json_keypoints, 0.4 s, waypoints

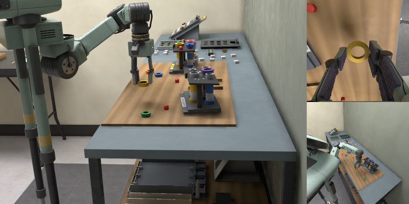R 472 -233 99, 2 4 -100, -73 68 1, 42. Base. Camera -180 -1604 502, 43 85 -31, 89 -46 -5
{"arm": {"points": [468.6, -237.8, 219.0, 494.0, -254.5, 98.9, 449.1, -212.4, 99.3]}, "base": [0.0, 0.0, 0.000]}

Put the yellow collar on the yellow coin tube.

{"arm": {"points": [542.1, -348.2, 293.5, 571.5, -355.1, 174.4, 533.1, -319.2, 174.4]}, "base": [0.1, 0.2, 0.000]}
